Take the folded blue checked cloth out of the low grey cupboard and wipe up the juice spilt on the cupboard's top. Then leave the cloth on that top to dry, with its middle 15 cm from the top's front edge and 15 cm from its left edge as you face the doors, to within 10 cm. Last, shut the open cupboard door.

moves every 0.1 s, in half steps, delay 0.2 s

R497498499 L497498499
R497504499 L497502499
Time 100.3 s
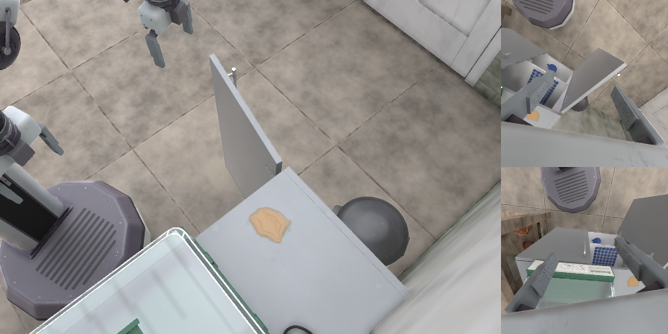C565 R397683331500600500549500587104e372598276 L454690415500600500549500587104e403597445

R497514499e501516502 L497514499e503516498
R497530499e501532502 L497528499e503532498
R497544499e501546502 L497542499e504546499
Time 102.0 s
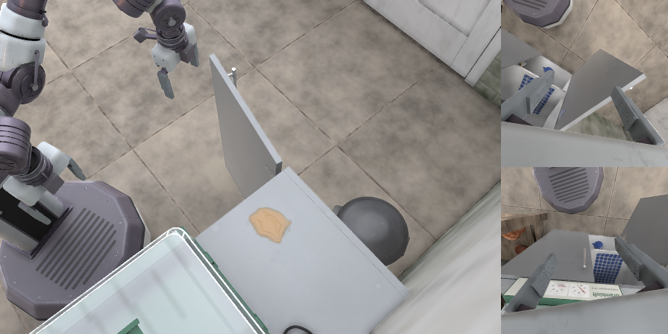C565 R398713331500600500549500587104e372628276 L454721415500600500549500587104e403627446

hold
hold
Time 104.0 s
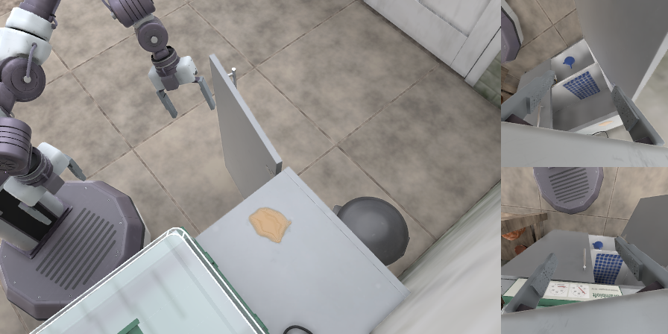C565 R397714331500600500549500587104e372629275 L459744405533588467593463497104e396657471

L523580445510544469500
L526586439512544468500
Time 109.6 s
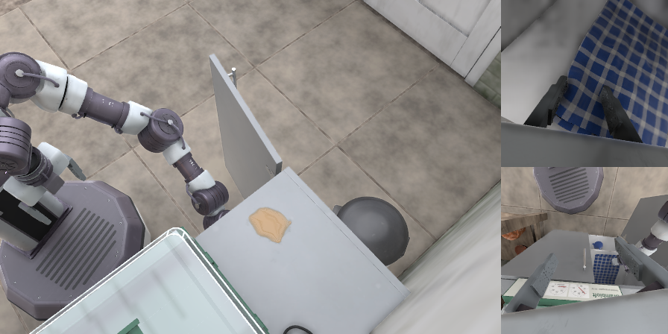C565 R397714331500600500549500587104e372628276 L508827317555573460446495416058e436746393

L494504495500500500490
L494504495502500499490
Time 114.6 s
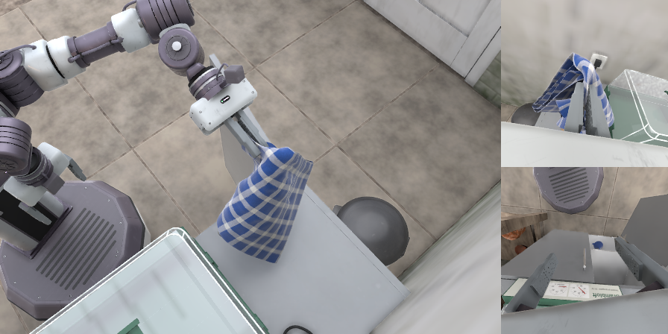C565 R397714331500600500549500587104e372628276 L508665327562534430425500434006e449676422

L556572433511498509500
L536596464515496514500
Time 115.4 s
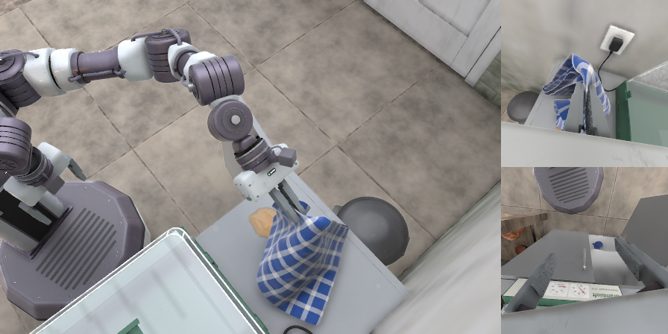C565 R397714331500600500549500587104e372628276 L523695311557554439427499431006e454681401

L471602536517498515500
L474594532515498514500
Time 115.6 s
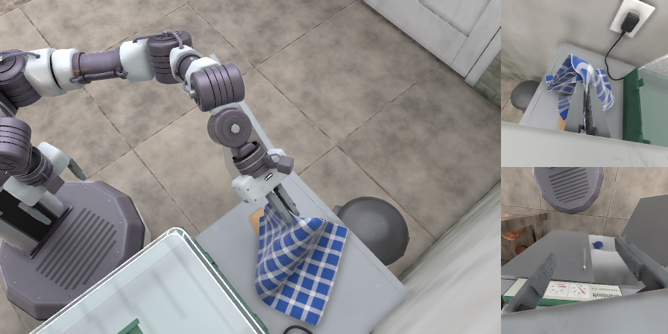C565 R397714331500600500549500587104e372628276 L521706314555562443428499430006e454684403

L478580527511498509500
L480572523
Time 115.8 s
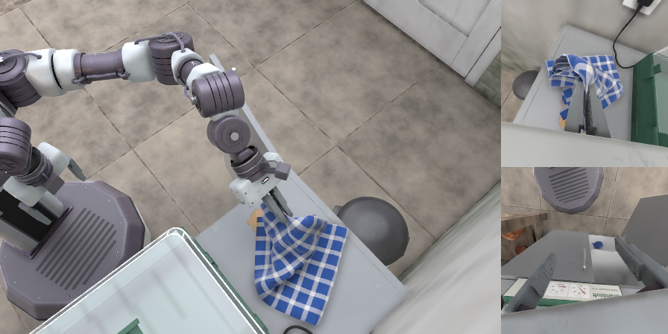C565 R397714331500600500549500587104e372628276 L518717318552568448429500430006e454687405

L480566521505500504500
L484558518
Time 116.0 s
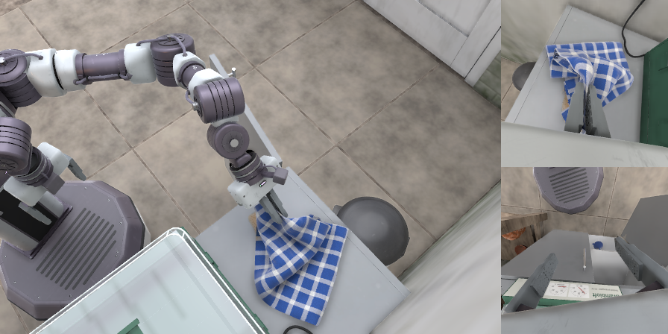C565 R397714331500600500549500587104e372628276 L516725321549572451429500429006e454690406

L486546512
L490530507
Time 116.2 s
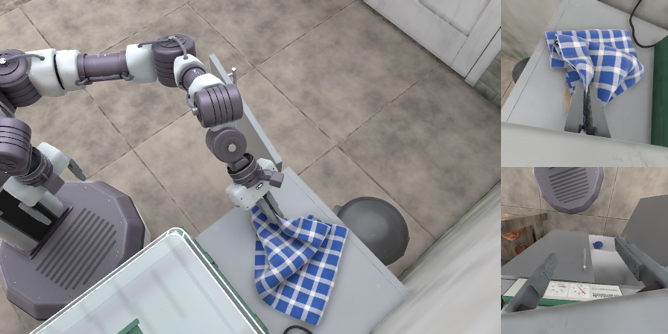C565 R397714331500600500549500587104e372628276 L515732323549573452430500429006e454694409

hold
hold
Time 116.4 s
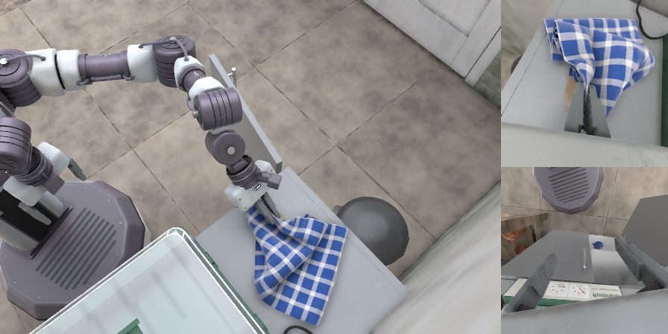C565 R397714331500600500549500587104e372628276 L513737324548573452430500429006e453696411

hold
L490500510
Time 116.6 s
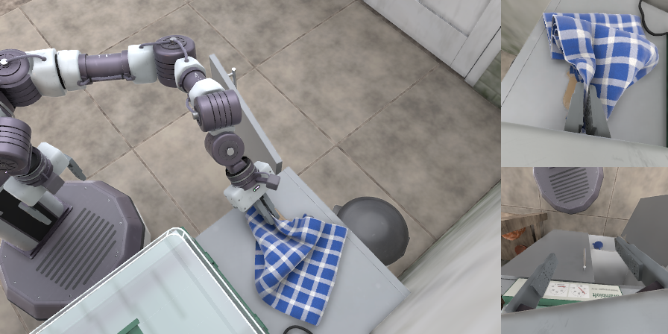C565 R397714331500600500549500587104e372628276 L513739325548573452430500429007e453697412

L476502526
L462504536
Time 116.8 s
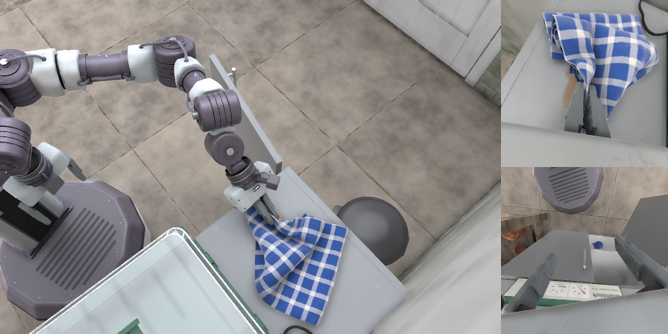C565 R397714331500600500549500587104e372628276 L513739325548573452430500429007e453697412

L455502533
L456502506
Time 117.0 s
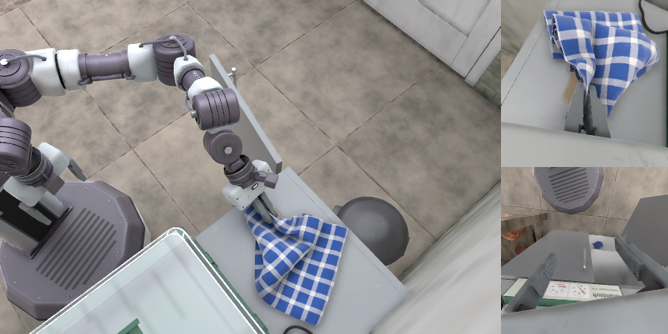C565 R397714331500600500549500587104e372628276 L511739326548573452430500429006e452698414

L465504466
L486506432
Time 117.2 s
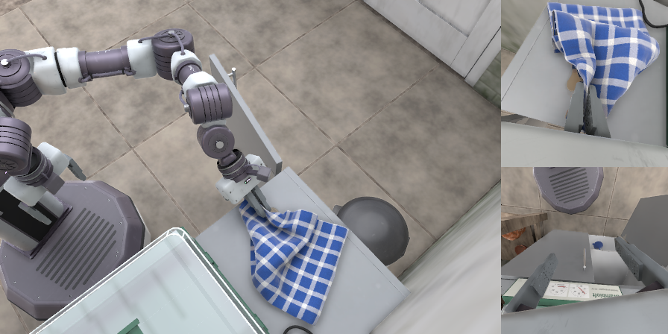C565 R397714331500600500549500587104e372628276 L507739330549573452430500429006e451698419

L514504418
L545504428
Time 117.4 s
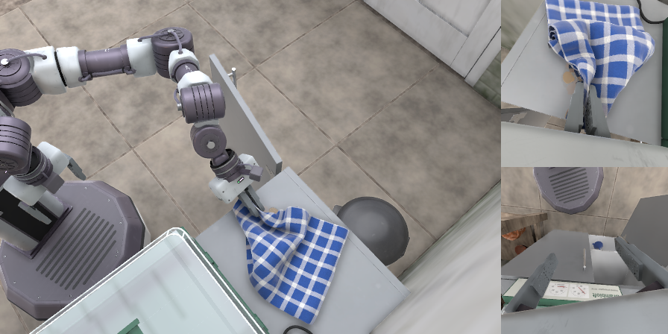C565 R397713331500600500549500587104e372628276 L504739328549573452430500429007e451699418

L569504453
L581504491
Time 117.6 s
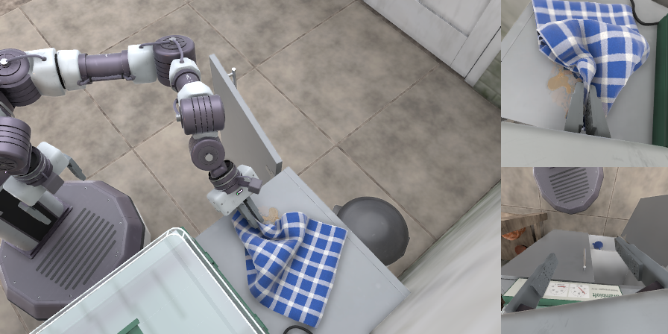C565 R397713331500600500549500587104e372628276 L505739321548573452430500429007e453698411

L578504529
L556502561
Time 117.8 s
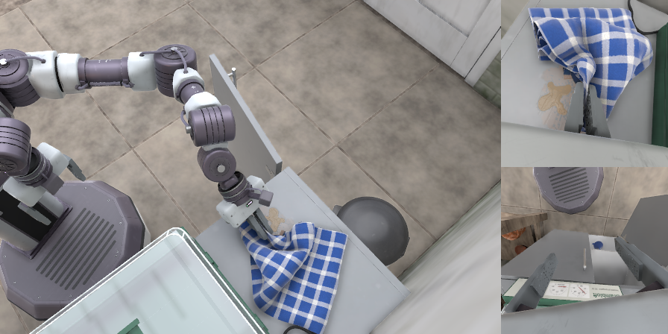C565 R397714331500600500549500587104e372628276 L511739315548574452429500429006e454698404

L523500584
L485500585
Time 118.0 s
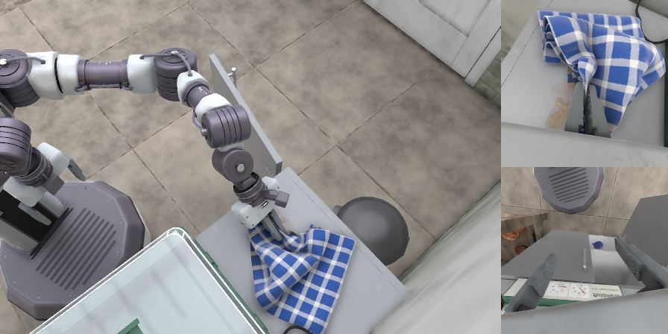C565 R397714331500600500549500587104e372628276 L519740317548574452429500429007e454697402

L451502574
L427502545
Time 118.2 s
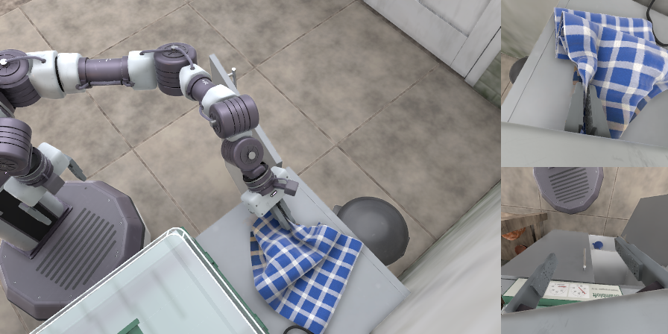C565 R398714331500600500549500587104e372628276 L522740324548573452429500429007e454697408

L415502507
L421504469
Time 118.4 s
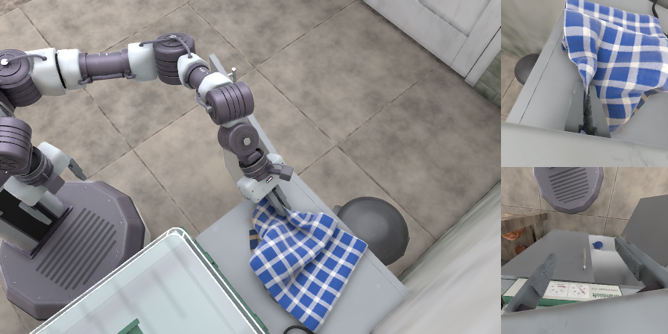C565 R398714331500600500549500587104e372628276 L518740332548573452430500429007e452698416

L440504437
L474504419
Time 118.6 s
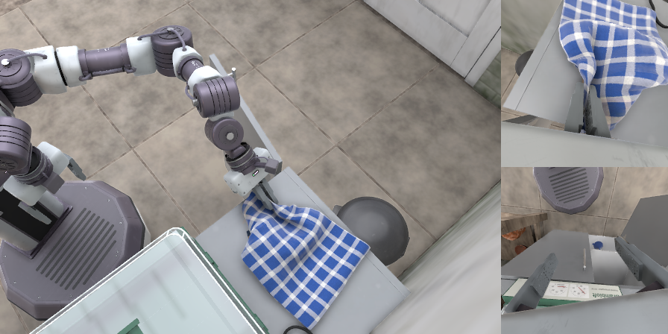C565 R397713331500600500549500587104e372628276 L511740334549573452430500429007e450699421

L510504411
L544506426
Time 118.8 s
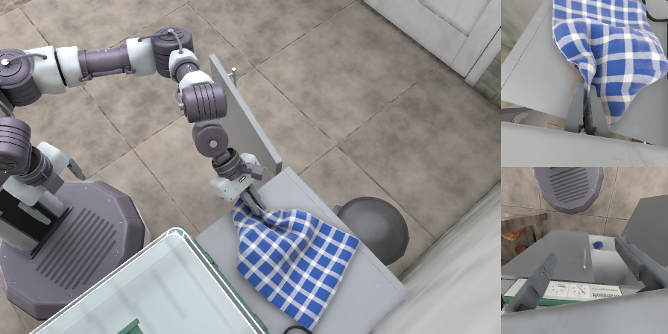C565 R397713331500600500549500587104e372628276 L504740329549573452430500429007e451700419

L571506452
L580504489
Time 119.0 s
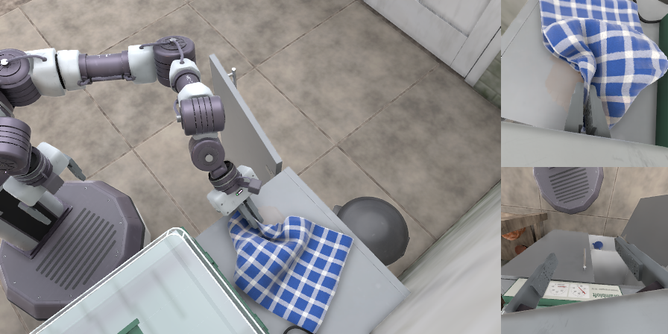C565 R397713331500600500549500587104e372628276 L505741321549573452430500429007e453699411

L578504526
L560504556
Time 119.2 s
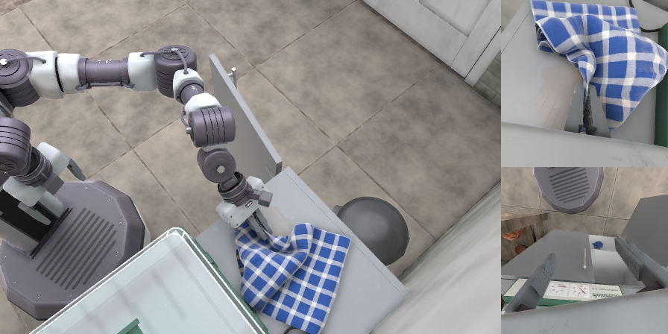C565 R397713331500600500549500587104e372628276 L511741316548573452430500429007e454699404

L532504575
L508504562
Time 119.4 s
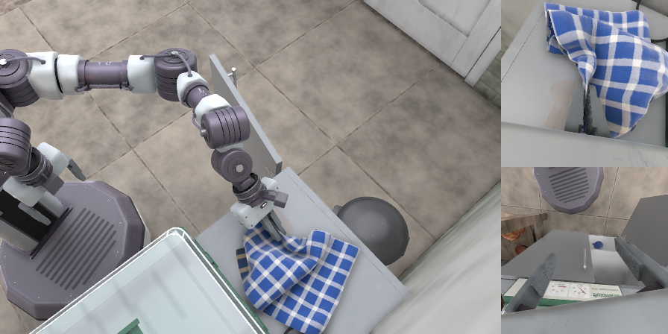C565 R397714331500600500549500587104e372628276 L518741317548573452429499429007e454698402

L498504533
L499506491
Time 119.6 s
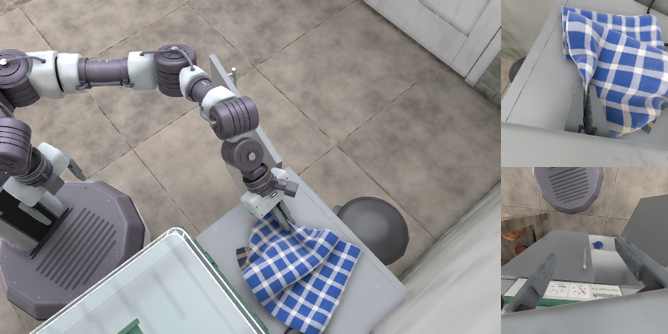C565 R397714331500600500549500587104e372628276 L522741325548573452429499429007e453698409

L506506452
L510506430
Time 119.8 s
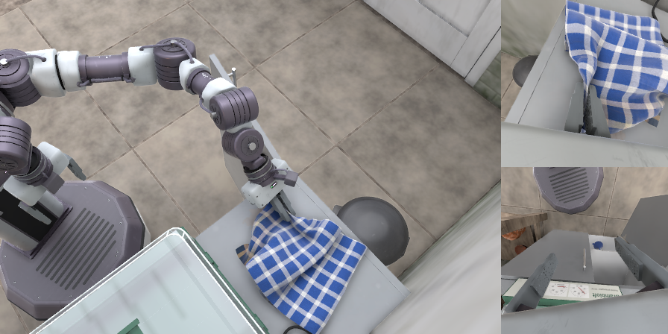C565 R397713331500600500549500587104e372628276 L522741328548573452429500429007e453698410

L512506429
L508506448
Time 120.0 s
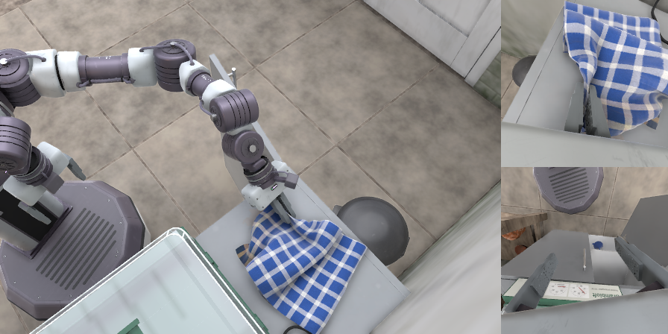C565 R397713331500600500549500587104e372628276 L523741325548573452430500429007e454698407

hold
hold
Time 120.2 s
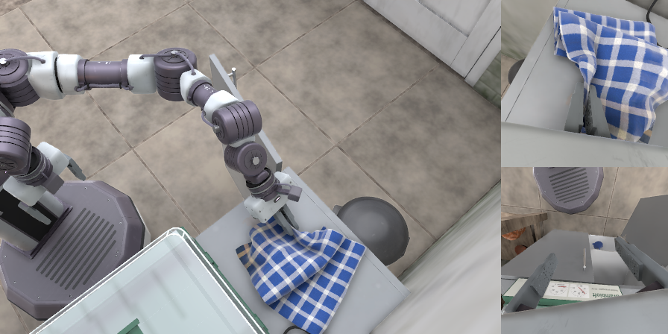C565 R397714331500600500549500587104e372628276 L524741318548573452430500429006e455697400

hold
hold
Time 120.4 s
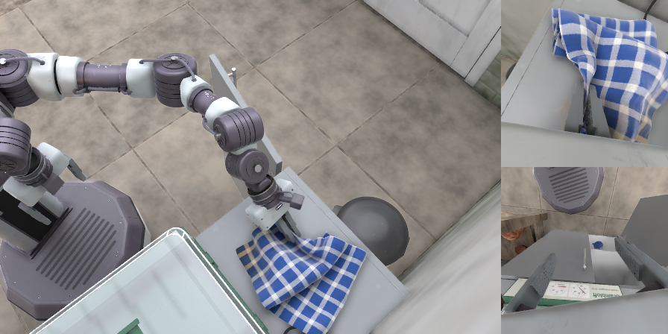C565 R397714331500600500549500587104e372628276 L525741315548573452430500429006e455696397

L485506513
L471504532
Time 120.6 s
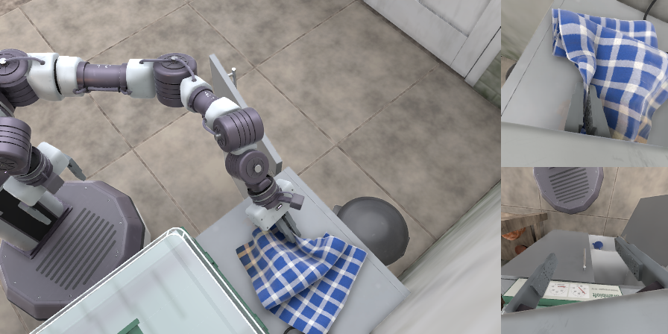C565 R397714331500600500549500587104e372628276 L525741315548573452430500429007e455696397

L458504553
L454504560503500501500
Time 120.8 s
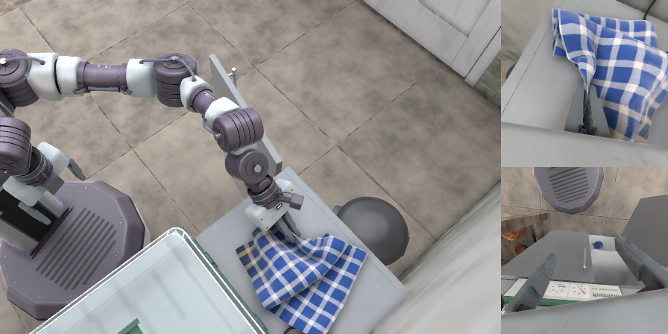C565 R397714331500600500549500587104e372628276 L524741315548573452430500429007e455697398

L457502558
L464502546
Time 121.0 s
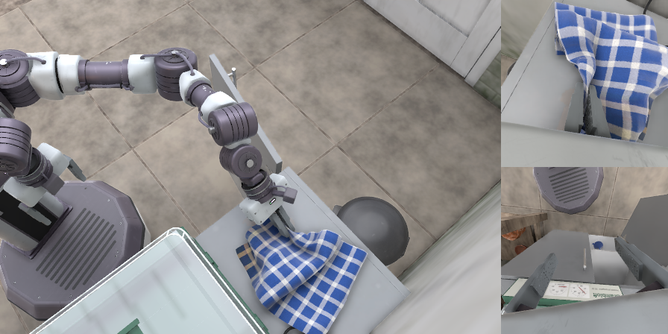C565 R397714331500600500549500587104e372628276 L521741319549573452430500429007e454698404

L478502527
hold
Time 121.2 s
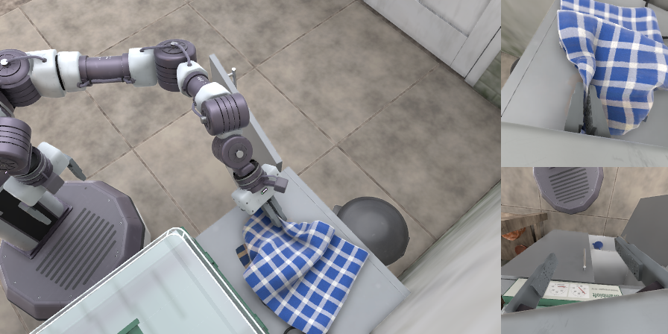C565 R397713331500600500549500587104e372628276 L516741325549573452430500429007e453699411

L497502502
hold
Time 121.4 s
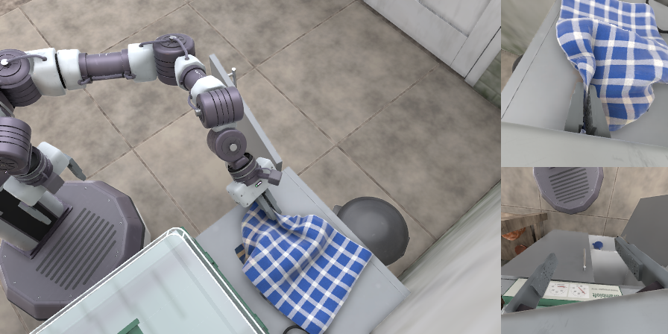C565 R397713331500600500549500587104e372628276 L514741329549573452430500429007e452699415

hold
L498498501501500502540
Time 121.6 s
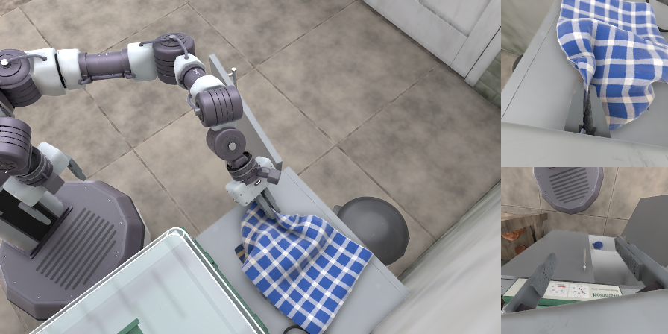C565 R397714331500600500549500587104e372628276 L514741329549573452430500429007e452699415

L498494501501500502540
L497490499502500499540
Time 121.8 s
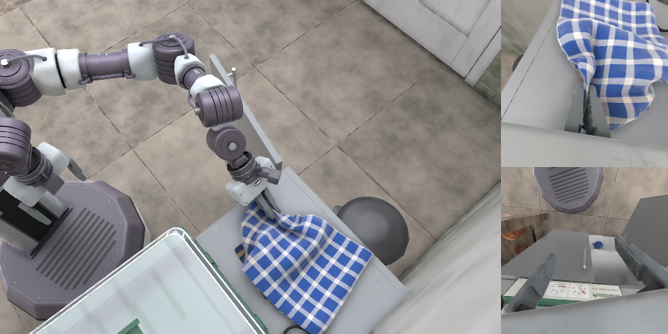C565 R397714331500600500549500587104e372628276 L514741329549573452430500429007e452699415

L496484498502500499540
L494470502500500500540
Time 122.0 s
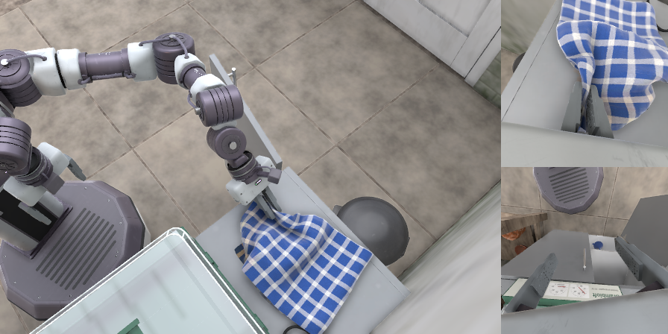C565 R397714331500600500549500587104e372628276 L514740329548574453430500429014e452699415

L491452508500500500540
L486428519
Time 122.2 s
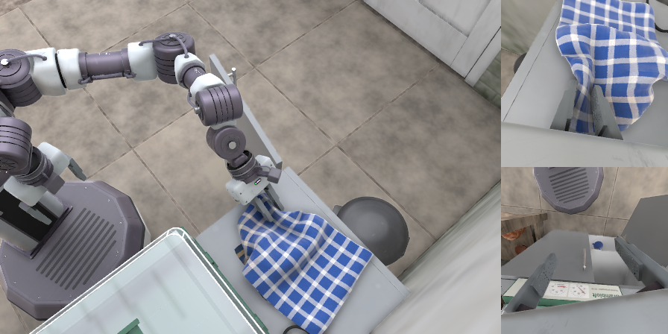C565 R397714331500600500549500587104e372628276 L514739329549574453430501429030e452698415

Re503502501 L484416533503504498500e496440522
L490430560507508496500e487434545
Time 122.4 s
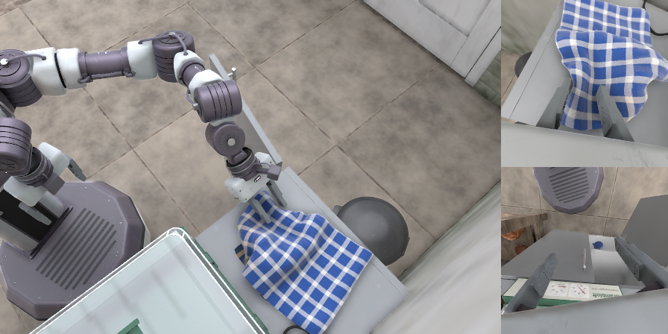C565 R397714331500600500549500587104e372628276 L513735330548574453430501429048e452696415

L498458586513510494500e478442563
L505490610517514493500e470466576
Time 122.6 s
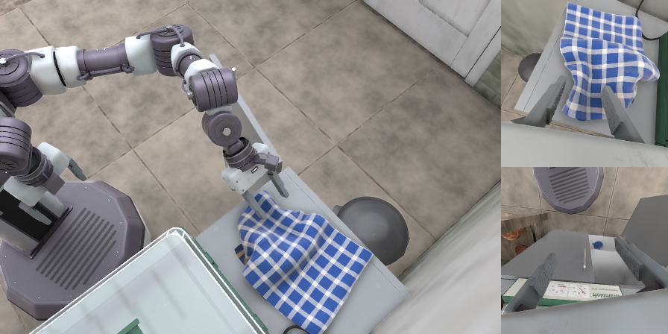C565 R397714331500600500549500587104e372628276 L512728333548574453429501429066e452691417

L509504624520518491500
L510514636522518490500
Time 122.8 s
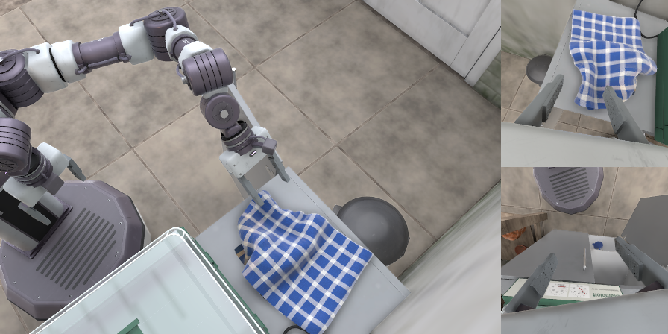C565 R397714331500600500549500587104e372628276 L512723341549575454427506432070e450685424

L509512634521518488500
L509512634520520491500
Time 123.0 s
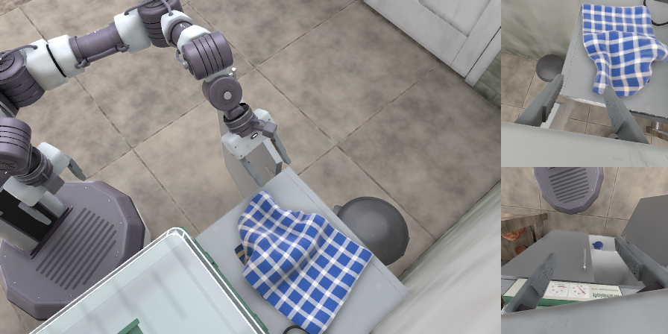C565 R397714331500600500549500587104e372629276 L513723353548576457423512437070e446683432

L511512633520520491500
L511512633522520493500
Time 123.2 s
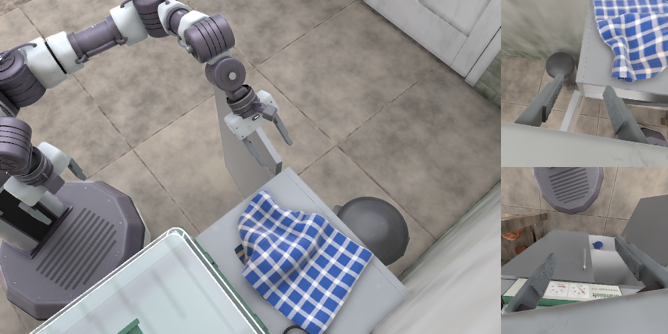C565 R397714331500600500549500587104e372628276 L514725366548577459420520443070e442683439

L511516633523520491500
L510522629520518491500
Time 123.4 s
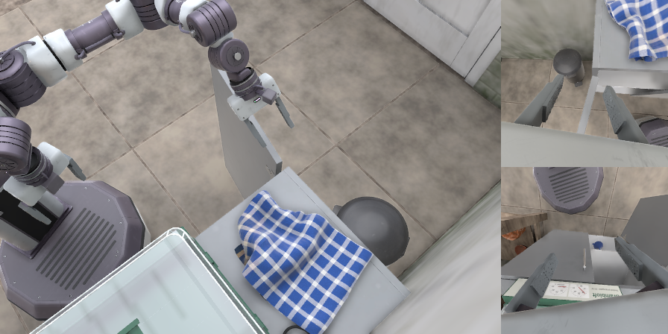C565 R397713331500600500549500587104e372628276 L515726379548579461417525450070e438684446

L509532620519518492500
L506544595515514494500
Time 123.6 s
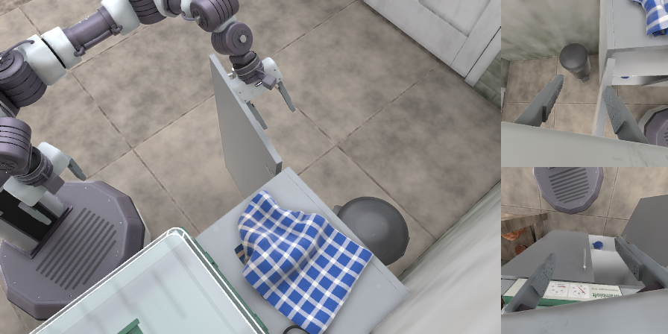C565 R397714331500600500549500587104e372628276 L516728393547580463415531458070e435685450

L503556565512510497500
L503568539508506497500
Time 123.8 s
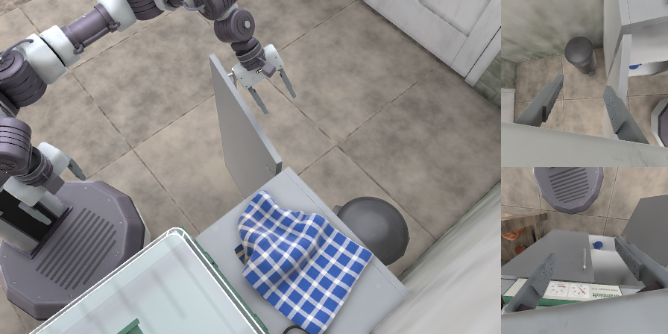C565 R397714331500600500549500587104e372629276 L517731405547581465413536465070e431686454

L500572522505504497500
L498566511
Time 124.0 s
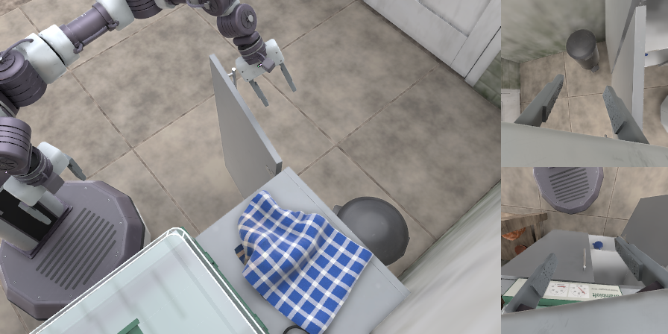C565 R397714331500600500549500587104e372629276 L518736412547582467412538470070e429687456

L497554502
L497530499
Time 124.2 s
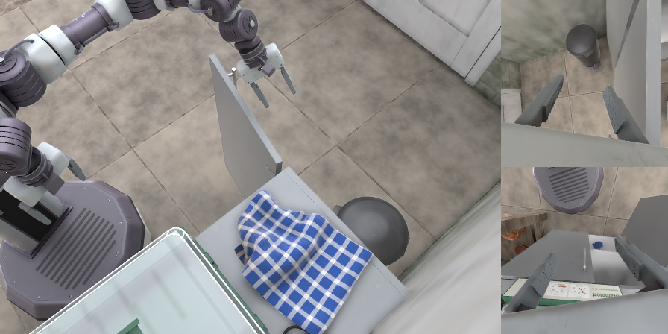C565 R397714331500600500549500587104e372629276 L518744415547582468412539472070e428689458

hold
L497498499
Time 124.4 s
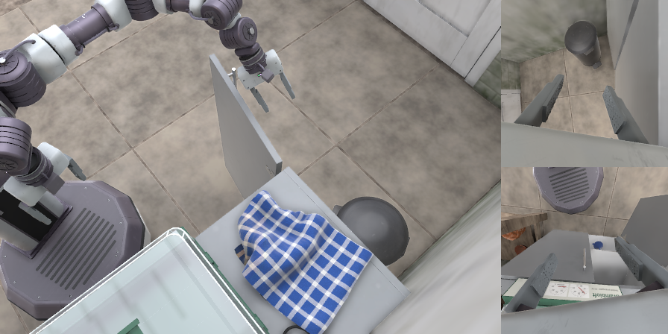C565 R397714331500600500549500587104e372629276 L518750415547582468412540473070e427691459

hold
hold
